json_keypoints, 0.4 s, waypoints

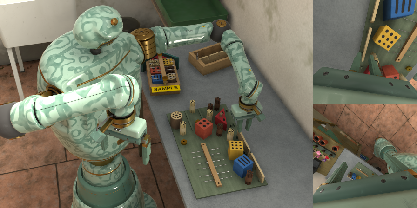R 441 -261 456, -1 0 -100, -96 -26 1, 110. L 488 345 94, 0 1 -100, -61 -79 -1, 23. Base. Camera 968 -748 1262, -48 57 -67, 77 64 -2
{"right": {"points": [441.4, -261.5, 575.8, 503.3, -244.1, 455.5, 378.0, -278.5, 456.2]}, "left": {"points": [487.6, 343.9, 213.6, 474.6, 327.8, 93.4, 500.9, 361.9, 93.7]}, "base": [0.0, 0.0, 0.000]}

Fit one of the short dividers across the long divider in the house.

{"right": {"points": [441.1, -261.3, 575.9, 503.0, -243.8, 455.6, 377.7, -278.2, 456.3]}, "left": {"points": [487.9, 345.4, 160.1, 474.6, 328.5, 40.1, 500.9, 362.6, 40.1]}, "base": [0.0, 0.2, 0.000]}
